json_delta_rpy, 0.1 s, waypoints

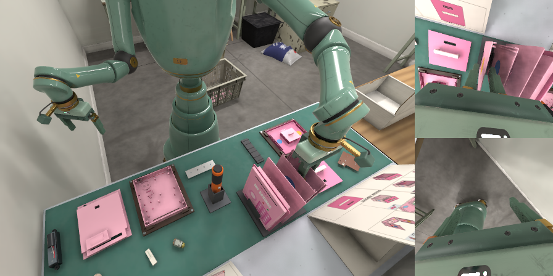R 463 -293 90, 0 0 -100, 0 -100 0, 110. L 567 453 164, 11 7 -99, 57 -82 0, 24. Camera 860 218 637, -61 -9 -79, -15 99 1

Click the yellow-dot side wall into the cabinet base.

{"right": {"position": {"x": 0.4, "y": -0.4, "z": -0.5}, "rotation": {"roll": 0.0, "pitch": 0.0, "yaw": -0.2}}, "left": {"position": {"x": -0.4, "y": 0.5, "z": -16.6}, "rotation": {"roll": 0.1, "pitch": -0.2, "yaw": -0.1}}}
